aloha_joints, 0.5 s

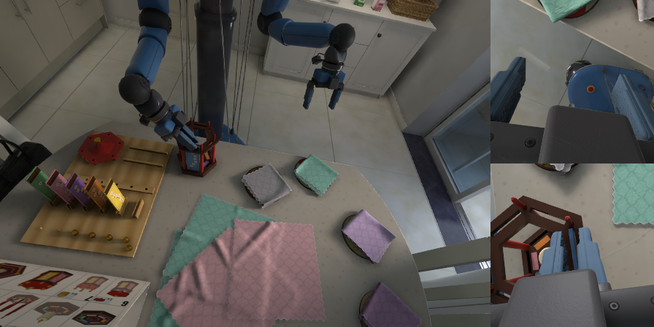R joints 7 0 93 40 -86 -81, 478 -120 179, 19 62 -76, 96 -29 1, 16. L joints 29 -14 126 7 -99 -27, 365 340 243, 26 0 -97, 0 -100 0, 94. Torso joints 816. Base. Camera 965 -120 768, -55 22 -81, 16 98 15
[0.500, -0.236, 2.207, 0.125, -1.736, -0.468, 1.00, 0.120, 0.004, 1.623, 0.694, -1.497, -1.409, 0.17, 0.816, 0.000, 0.000, 0.000]

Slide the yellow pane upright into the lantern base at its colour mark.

[0.500, -0.237, 2.207, 0.125, -1.736, -0.468, 1.00, 0.170, -0.019, 1.739, 0.686, -1.520, -1.310, 0.23, 0.816, 0.000, 0.000, 0.000]
